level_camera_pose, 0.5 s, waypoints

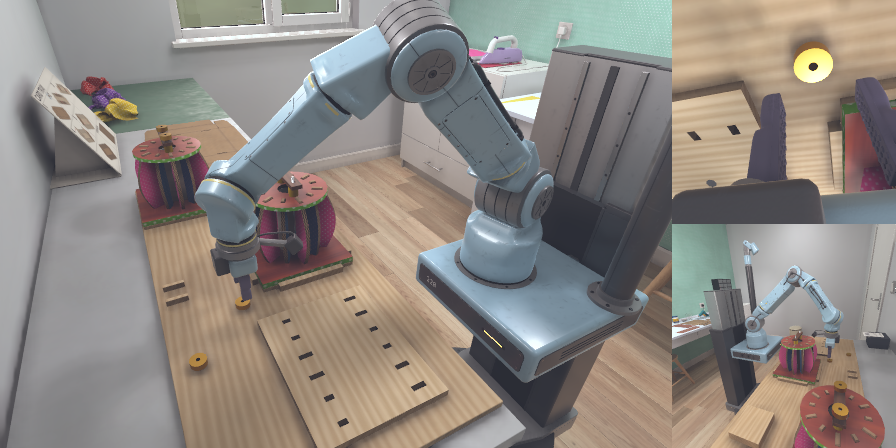R -159 475 544, 0 100 0, -45 0 89, 42. Base. Camera 540, 0 53 85, 100 0 0
R460619386500600500455500589042 B500500500

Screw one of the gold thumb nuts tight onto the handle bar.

R459629386500600500455500589032
